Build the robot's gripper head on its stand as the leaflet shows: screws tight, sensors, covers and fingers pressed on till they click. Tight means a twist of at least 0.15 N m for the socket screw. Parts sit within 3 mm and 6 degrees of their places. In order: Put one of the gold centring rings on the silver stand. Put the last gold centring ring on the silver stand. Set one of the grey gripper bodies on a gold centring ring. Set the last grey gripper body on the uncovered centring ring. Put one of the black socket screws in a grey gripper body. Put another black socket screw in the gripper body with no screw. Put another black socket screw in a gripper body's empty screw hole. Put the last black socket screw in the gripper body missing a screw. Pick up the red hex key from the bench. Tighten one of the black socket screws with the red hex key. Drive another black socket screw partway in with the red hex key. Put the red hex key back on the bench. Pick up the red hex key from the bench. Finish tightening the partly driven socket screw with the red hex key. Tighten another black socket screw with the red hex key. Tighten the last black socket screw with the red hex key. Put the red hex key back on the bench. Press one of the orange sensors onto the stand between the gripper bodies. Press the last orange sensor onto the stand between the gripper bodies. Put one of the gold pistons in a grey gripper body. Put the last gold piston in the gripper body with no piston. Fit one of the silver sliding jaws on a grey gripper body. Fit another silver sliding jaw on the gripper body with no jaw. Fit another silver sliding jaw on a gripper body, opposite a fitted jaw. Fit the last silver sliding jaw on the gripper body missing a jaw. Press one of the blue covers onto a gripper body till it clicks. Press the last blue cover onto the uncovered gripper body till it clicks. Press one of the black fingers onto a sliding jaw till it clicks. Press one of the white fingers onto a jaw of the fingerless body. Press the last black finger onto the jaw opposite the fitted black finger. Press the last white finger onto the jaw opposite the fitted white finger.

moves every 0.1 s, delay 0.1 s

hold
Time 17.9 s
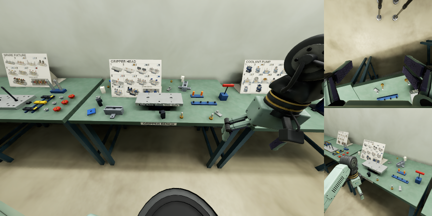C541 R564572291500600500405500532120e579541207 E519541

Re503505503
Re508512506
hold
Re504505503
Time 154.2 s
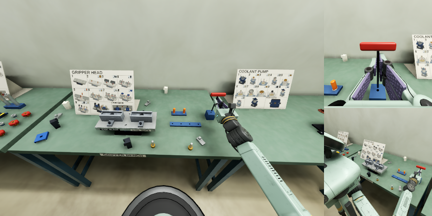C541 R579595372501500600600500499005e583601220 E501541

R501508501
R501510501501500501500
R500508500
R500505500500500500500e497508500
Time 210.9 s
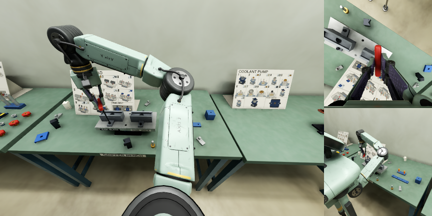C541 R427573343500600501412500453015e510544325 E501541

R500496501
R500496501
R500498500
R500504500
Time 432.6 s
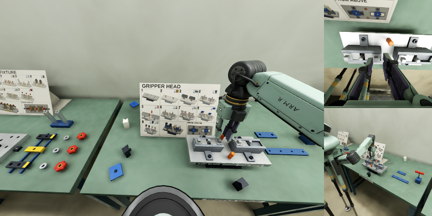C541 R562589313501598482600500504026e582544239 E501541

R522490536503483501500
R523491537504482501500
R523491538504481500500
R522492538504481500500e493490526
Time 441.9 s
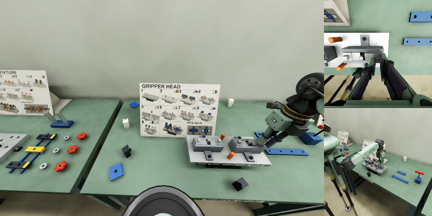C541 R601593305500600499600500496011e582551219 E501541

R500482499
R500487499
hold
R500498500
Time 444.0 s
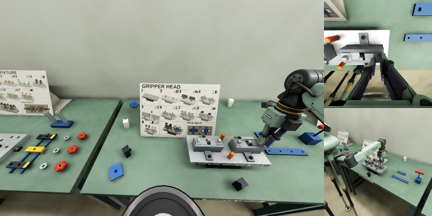C541 R602596306500599486600500495011e583549227 E501541

R500502501
R500500501500500500500
hold
R500500500500500500511
hold
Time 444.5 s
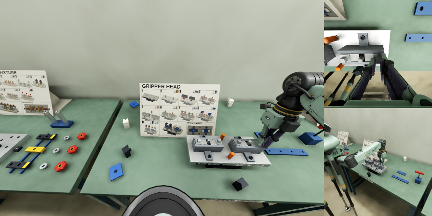C541 R602596306499599486600500495011e583550227 E501541

hold
hold
R501498500501500500500
R500484501508500500500
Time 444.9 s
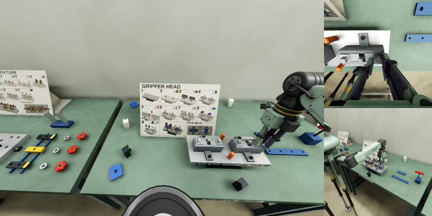C541 R601596306499599486600500495022e583549227 E501541

R500470501514500499500
R500476500510500499500
R500492500504500500500
hold
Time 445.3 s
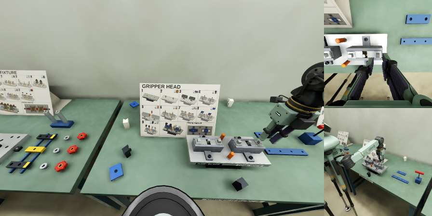C541 R602587306501600500600499495022e582548221 E501541

hold
hold
B500502500
B500506500
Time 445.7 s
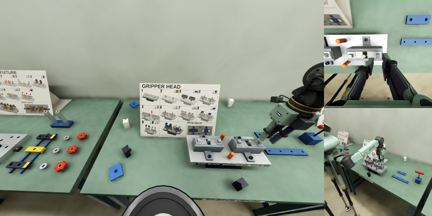C541 R602588306500600500600500495022e582549221 E501541

B500511500
B500516500
B500521500
B500525500
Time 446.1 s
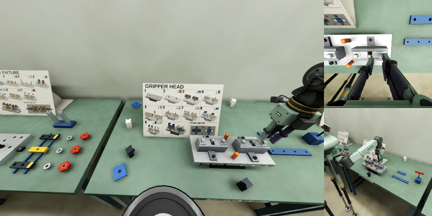C541 R602588306500600500600500495022e581549221 E501541

B500529500
B500532500
B500535500
B500538499
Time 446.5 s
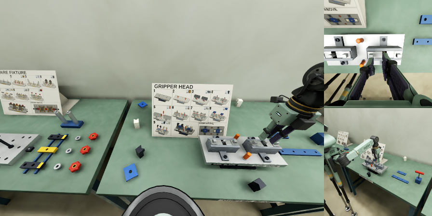C541 R602588306500600500600500495022e583549221 E501541

B500540499
B500542500
B500542500
B500544500
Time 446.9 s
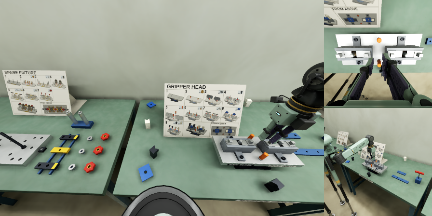C541 R601588306500600500600500495022e581549221 E501541

B500544500
B500544500
B500543500
B500541500
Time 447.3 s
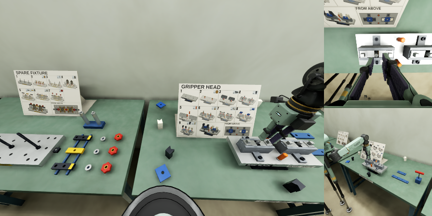C541 R602588306500600500600500495022e582549221 E501541

B500540499
B500537499
B500535500
B500532500
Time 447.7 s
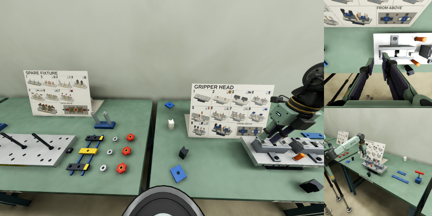C541 R602588306500600500600500495022e583549221 E501541

B500527500
B500523500
B500519500
B500516500
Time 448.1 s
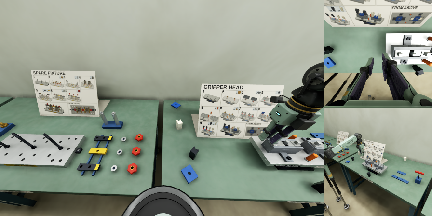C541 R602588306500600500600500495022e583549221 E501541

B500511500
B500506500
hold
hold
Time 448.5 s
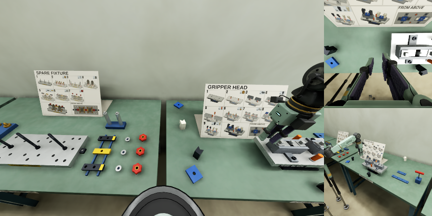C541 R602588306500600500600500495022e582549221 E501541

hold
hold
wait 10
R497495505500499500500
R492491511500498500540
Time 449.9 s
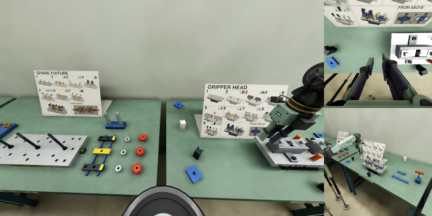C541 R601587307500600500600500496022e581548221 E501541

R485486520499495500540
R480482528499493500540
R476477535499492500538
R472475538499491500500
